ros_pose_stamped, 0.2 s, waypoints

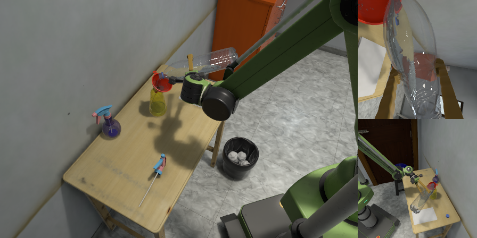R 681 343 242, 87 -29 -40, 45 10 89, 75. Camera -119 642 967, 60 -18 -78, -28 -96 0
pose: {position: {x: 0.6815, y: 0.3429, z: 0.2419}, orientation: {x: 0.617, y: 0.567, z: 0.263, w: 0.479}}
gripper: {position: 0.0755}

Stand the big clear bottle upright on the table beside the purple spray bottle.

pose: {position: {x: 0.6814, y: 0.3427, z: 0.2394}, orientation: {x: 0.621, y: 0.545, z: 0.297, w: 0.479}}
gripper: {position: 0.0671}
